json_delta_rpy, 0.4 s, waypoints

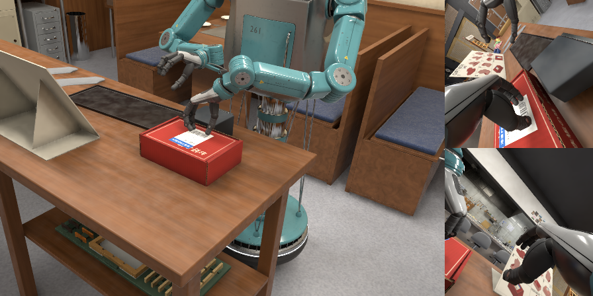R 446 -169 179, 78 -13 -62, 61 -11 79, 60, tips 15 10 124, 21 84 125, 4 84 125. L 512 7 88, 16 0 -99, -12 99 -2, 36, tips 14 -21 125, 21 -73 126, 4 -73 126. Base. Camera 1403 637 630, -75 -46 -48, -55 83 6

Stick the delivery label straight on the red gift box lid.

{"right": {"position": {"x": 0.3, "y": 0.2, "z": -0.6}, "rotation": {"roll": -0.1, "pitch": 0.0, "yaw": -0.1}, "grip": 0.63, "thumb": {"thumb_x": 0.0, "thumb_y": -0.2, "thumb_z": 0.0}, "index": {"index_x": -0.1, "index_y": 0.2, "index_z": -0.3}, "middle": {"middle_x": 0.0, "middle_y": 0.2, "middle_z": 0.0}}, "left": {"position": {"x": -5.2, "y": 39.4, "z": 52.1}, "rotation": {"roll": 0.1, "pitch": 0.2, "yaw": 0.0}, "grip": 0.64, "thumb": {"thumb_x": 1.5, "thumb_y": 13.3, "thumb_z": 0.1}, "index": {"index_x": 0.0, "index_y": -12.1, "index_z": 0.0}, "middle": {"middle_x": 0.0, "middle_y": -12.0, "middle_z": 0.0}}}
